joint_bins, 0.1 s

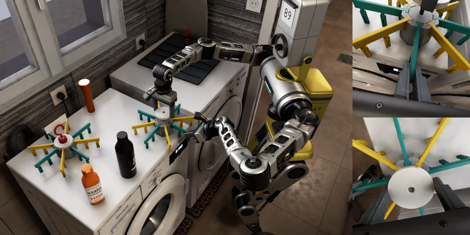R joints 98 7 -91 58 -84 94 -2, 541 -29 1038, 0 0 -100, 80 -60 0, 74. L joints 91 45 -108 131 31 -52 -106, 437 49 973, 62 -44 -65, -58 -81 0, 7. Torso joints 428. Base. Camera 544 935 1915, -4 -72 -69, -100 6 0

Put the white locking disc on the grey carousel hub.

128 127 128 127 128 128 128 149 128 128 128 128 128 128 128 14 128 128 128 128
